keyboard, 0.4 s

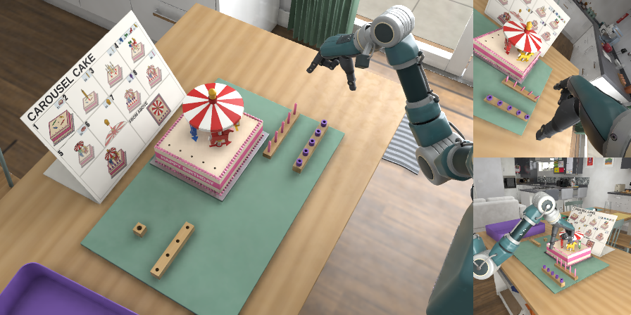R 229 911 865, 1 100 0, -85 1 52, 71, tips 15 -12 123, 16 103 125, 6 44 74, -10 40 66, -21 39 60. Base. Camera 1143, 0 82 57, 100 0 0

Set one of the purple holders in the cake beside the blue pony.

> d5 f55 w1 x23 thumb 0 18 1 index 0 -16 2
